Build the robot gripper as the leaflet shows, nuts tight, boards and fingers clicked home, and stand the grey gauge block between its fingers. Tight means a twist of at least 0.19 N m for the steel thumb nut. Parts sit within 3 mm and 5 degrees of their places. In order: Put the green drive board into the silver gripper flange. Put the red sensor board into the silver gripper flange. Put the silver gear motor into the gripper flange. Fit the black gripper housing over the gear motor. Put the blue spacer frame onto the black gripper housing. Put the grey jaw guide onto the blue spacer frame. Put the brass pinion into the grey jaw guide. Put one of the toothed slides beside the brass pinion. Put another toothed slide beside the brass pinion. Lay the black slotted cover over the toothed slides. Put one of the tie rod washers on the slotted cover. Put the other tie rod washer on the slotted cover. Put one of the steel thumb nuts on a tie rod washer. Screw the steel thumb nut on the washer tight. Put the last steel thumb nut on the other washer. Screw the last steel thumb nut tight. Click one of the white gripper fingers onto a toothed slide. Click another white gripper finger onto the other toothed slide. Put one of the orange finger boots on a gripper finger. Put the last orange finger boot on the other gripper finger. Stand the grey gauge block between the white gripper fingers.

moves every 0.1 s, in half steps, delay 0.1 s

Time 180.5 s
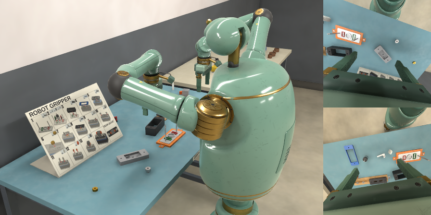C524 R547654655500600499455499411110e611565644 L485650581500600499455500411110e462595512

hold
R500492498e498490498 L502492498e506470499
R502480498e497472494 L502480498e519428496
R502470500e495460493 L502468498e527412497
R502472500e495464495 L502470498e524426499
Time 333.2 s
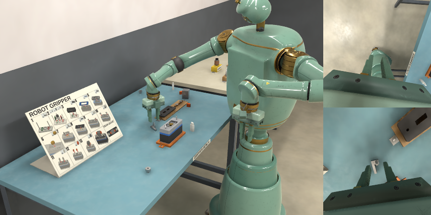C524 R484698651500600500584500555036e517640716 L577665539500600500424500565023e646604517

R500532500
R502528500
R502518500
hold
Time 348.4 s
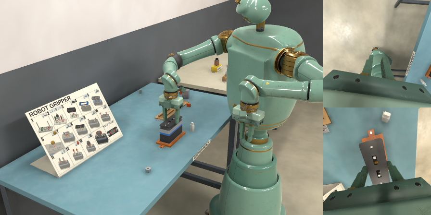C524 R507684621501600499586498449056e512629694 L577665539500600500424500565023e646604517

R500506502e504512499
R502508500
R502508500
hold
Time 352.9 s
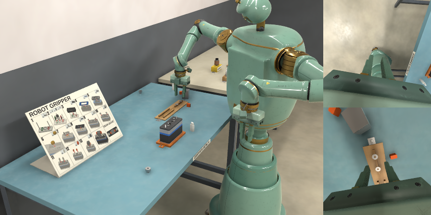C524 R522693725500600500587500450042e556598776 L577665539500600500424500565023e646604517

hold
hold
hold
hold
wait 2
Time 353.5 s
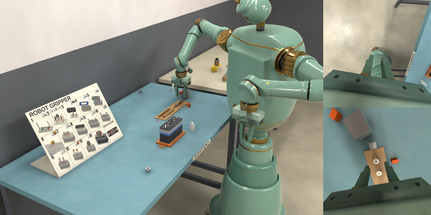C524 R523695727500600500587500450042e557597776 L577665539500600500424500565023e646604517

R500508502
R498520504
R498532504
R498536502
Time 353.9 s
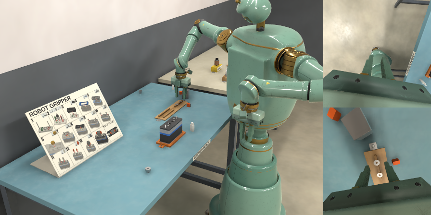C524 R523698728500600500587500450042e556599776 L577665539500600500424500565023e646604517

R498530502
R500520500
hold
hold
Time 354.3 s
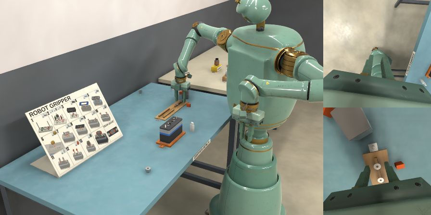C524 R522704728500600500587500450042e553602775 L577665539500600500424500565023e646604517

hold
R500500500500500500467
hold
hold
hold
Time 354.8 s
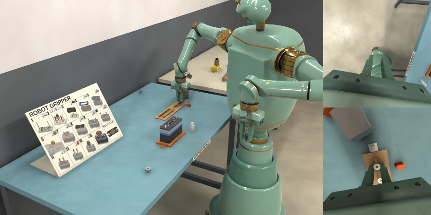C524 R522704728500600500587500450019e553602775 L577665539500600500424500565023e646604517

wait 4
R500490498
R499480494
R495470479
R487464458
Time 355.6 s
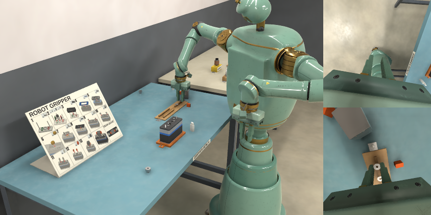C524 R522702727500600500587500450019e554602775 L577665539500600500424500565023e646604517

R478462435
R472464416
R472466406
R472470404
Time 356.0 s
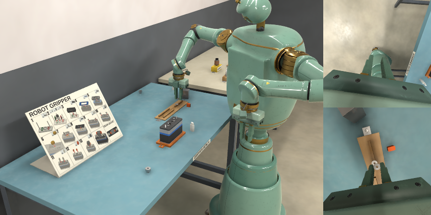C524 R518694714500600500587500450019e548607773 L577665539500600500424500565023e646604517

R474474402
R474474400e430550433
R474474400
R475476398
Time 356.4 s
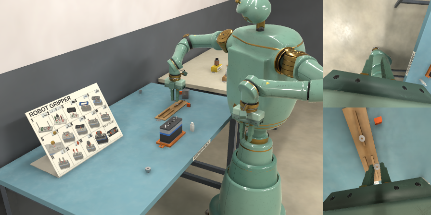C524 R512688693500600500586500450018e534620761 L577665539500600500424500565023e646604517

R478478400
R480478401500502502500
R481478399
R481480399
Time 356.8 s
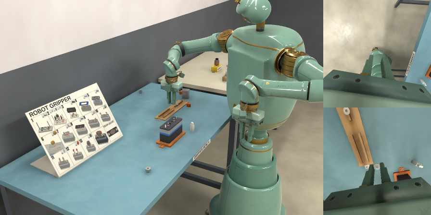C524 R507682671500600500586500449018e521626742 L577665539500600500424500565023e646604517

R483480397
R483482397
R485482397
R487482398
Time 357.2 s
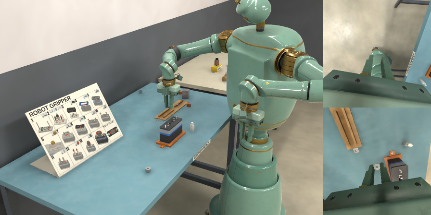C524 R504678648500600501586500449018e512626720 L577665539500600500424500565023e646604517

R487484400
R488486402
R490490406
R493492416
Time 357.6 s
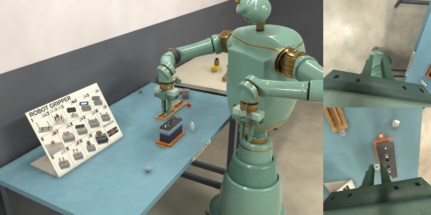C524 R501675626501600501586500449018e510624698 L577665539500600500424500565023e646604517

R494496435
R494498451
R496502469498500502500
R498506484
